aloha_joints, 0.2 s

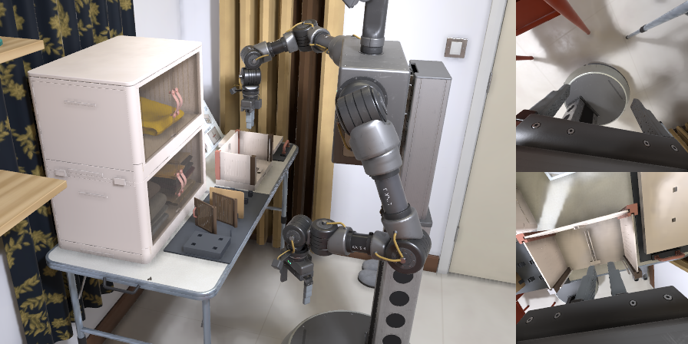R joints 96 62 -118 85 -67 5 -59, 487 -541 218, 1 0 -100, -14 -99 0, 22. L joints -29 9 -17 118 2 -88 58, 209 210 -10, 0 -1 -100, 65 -76 1, 110. Torso joints 798. Base. Camera 122 1481 1006, 14 -89 -44, -99 -17 2
[-0.500, 0.157, -0.292, 2.059, 0.027, -1.532, 1.015, 1.00, 1.670, 1.087, -2.055, 1.479, -1.175, 0.079, -1.033, 0.20, 0.798, 0.000, 0.000, 0.000]

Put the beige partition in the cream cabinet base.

[-0.500, 0.157, -0.295, 2.058, 0.037, -1.531, 1.007, 1.00, 1.675, 1.028, -2.056, 1.604, -1.171, 0.043, -0.859, 0.20, 0.798, 0.000, 0.000, 0.000]
